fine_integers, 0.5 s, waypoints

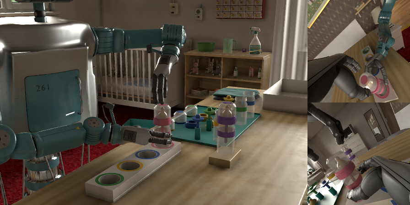R 421 221 876, -3 97 -26, 100 3 0, 66, tips 15 7 124, 21 87 126, 5 88 126. L 418 233 1000, 0 0 -100, -53 85 0, 62, tips 15 -5 124, 22 -82 125, 3 -83 125. Base. Camera 1260 -578 1291, -71 66 -25, 68 73 -1
42138,22098,87586,-13716,-14147,-10492,6583,1480,652,12421,2136,8670,12592,466,8800,12580,41826,23290,99965,-8578,30220,49,6225,1492,-545,12390,2232,-8211,12518,321,-8329,12499,0,0,0

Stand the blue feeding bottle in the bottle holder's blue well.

43000,12691,88311,-14085,-13931,-10762,7270,1488,212,12412,2150,9066,12580,468,9006,12474,41425,33603,102966,-12290,28886,13,6279,1492,-745,12390,2148,-8529,12509,420,-8561,12499,1,0,0
